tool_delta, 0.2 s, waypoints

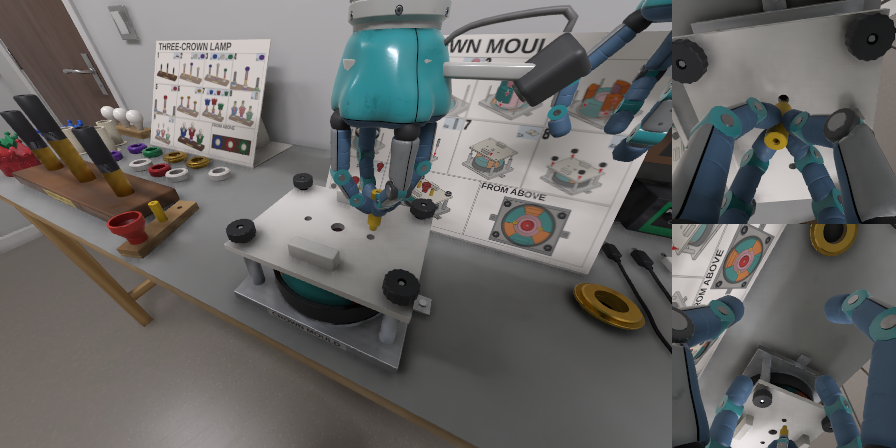R 257 60 207, 0 100 0, -64 0 -77, 70, tips 0 -41 123, 42 0 123, 0 42 123, -42 0 123. L 39 118 185, 1 100 -1, 22 -1 -98, 6, tips 0 7 122, 12 0 123, 0 -12 123, -7 0 122. Base. Head 0 38. Camera 250, 0 62 78, 100 0 0

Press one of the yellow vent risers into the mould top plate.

R500500500t500500500i500500500m500500500r500500500 L500500500500500500494t502484489i464497467m503536467r523496483 B500500500
